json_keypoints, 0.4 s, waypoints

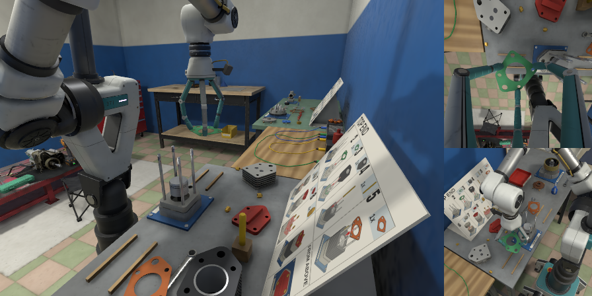R 296 141 200, 0 0 -100, -49 -87 0, 77, tips 0 -44 199, 39 22 200, -40 22 199. Camera 611 -451 392, -37 86 -36, 92 39 -2
{"arm": {"points": [296.6, 141.5, 319.9, 320.3, 183.6, 199.8, 272.7, 99.2, 200.0], "thumb": [0.0, -44.1, 198.9], "index": [39.2, 21.9, 199.6], "middle": [-39.7, 22.1, 199.2]}}

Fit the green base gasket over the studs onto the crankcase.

{"arm": {"points": [292.9, 52.1, 337.5, 330.0, 69.6, 217.4, 255.8, 33.9, 217.6], "thumb": [0.0, -35.6, 197.9], "index": [26.2, 15.0, 197.6], "middle": [-26.2, 15.1, 197.2]}}
